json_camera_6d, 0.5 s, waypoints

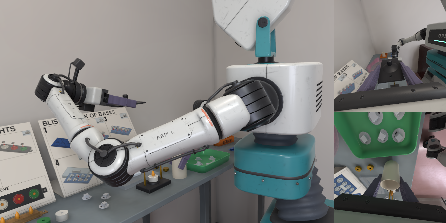R 39 213 1157, -42 90 -14, 52 11 -85, 57. L -142 -29 949, 66 13 74, 74 7 -67, 72. Base. Camera 439, -4 -99 -15
{"right": {"position": [0.039, 0.213, 1.157], "rotation": [0.744, 0.427, 0.514, 0.523, 0.107, -0.845], "gripper": 0.057}, "left": {"position": [-0.142, -0.029, 0.949], "rotation": [0.138, -0.989, 0.047, 0.741, 0.071, -0.667], "gripper": 0.072}, "base": [0.000, 0.000, 0.000]}

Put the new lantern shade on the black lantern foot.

{"right": {"position": [0.028, 0.098, 1.134], "rotation": [0.747, 0.429, 0.508, 0.515, 0.110, -0.850], "gripper": 0.046}, "left": {"position": [-0.142, -0.029, 0.949], "rotation": [0.137, -0.989, 0.047, 0.741, 0.071, -0.668], "gripper": 0.062}, "base": [0.000, 0.000, 0.000]}
